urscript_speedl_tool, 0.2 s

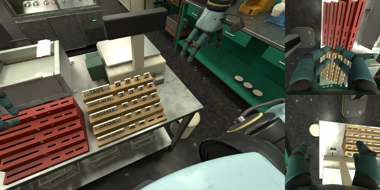R 208 259 414, 0 100 0, -87 0 -50, 112, tips 19 -66 131, 19 66 131, -19 66 131, -19 -66 131. L -327 272 146, -10 98 18, -49 -20 85, 10, tips 19 13 131, 19 -13 131, -19 -13 131, -19 13 131. Base. Head -30 51. Camera 598, 0 78 63, 100 0 0

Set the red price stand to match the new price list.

speedl(in_tool([0.002, -0.001, 0.000, 0.00, 0.00, 0.00]), a=5) # right
rq_move(0) # right
set_thumb([0.000, 0.000, 0.000]) # right
set_index([0.000, 0.000, 0.000]) # right
set_middle([0.000, 0.000, 0.000]) # right
set_ring([0.000, 0.000, 0.000]) # right
speedl(in_tool([-0.001, -0.002, -0.001, 0.00, 0.00, 0.00]), a=5) # left
rq_move(232) # left
set_thumb([0.000, 0.000, 0.000]) # left
set_index([0.000, 0.000, 0.000]) # left
set_middle([0.000, 0.000, 0.000]) # left
set_ring([0.000, 0.000, 0.000]) # left
set_base([0.028, -0.266, -0.18])
set_head([0.00, 0.00])
